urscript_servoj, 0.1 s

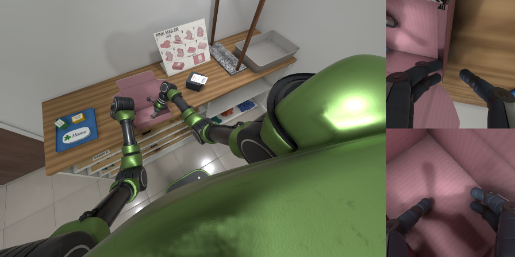R joints -6 27 66 47 -97 38, 664 -36 823, 42 37 -83, 74 -67 8, 60, tips 0 -39 146, 12 38 147, -12 38 147. L joints -17 20 90 -39 -94 -73, 664 121 892, 46 -12 -88, 4 99 -12, 27, tips 0 23 145, 12 -22 146, -12 -21 147. Torso joints 610. Base. Camera 83 -30 1594, 38 -21 -90, -48 -87 0
servoj([-0.1014, 0.4647, 1.1548, 0.8180, -1.6865, 0.6629]) # right
rq_move(134) # right
set_thumb([0.000, -0.039, 0.146]) # right
set_index([0.012, 0.038, 0.147]) # right
set_middle([-0.012, 0.038, 0.147]) # right
servoj([-0.2883, 0.3539, 1.5707, -0.6802, -1.6375, -1.2678]) # left
rq_move(201) # left
set_thumb([0.000, 0.023, 0.145]) # left
set_index([0.012, -0.022, 0.146]) # left
set_middle([-0.012, -0.021, 0.147]) # left
set_torso([0.610])
set_base([0.000, 0.000, 0.0000])

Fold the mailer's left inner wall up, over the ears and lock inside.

servoj([-0.1074, 0.4642, 1.1349, 0.7994, -1.6641, 0.6465]) # right
rq_move(136) # right
set_thumb([0.000, -0.038, 0.146]) # right
set_index([0.012, 0.037, 0.146]) # right
servoj([-0.2869, 0.3530, 1.5340, -0.6822, -1.6155, -1.2503]) # left
rq_move(202) # left
set_thumb([0.000, 0.022, 0.145]) # left
set_index([0.012, -0.021, 0.146]) # left
set_torso([0.608])
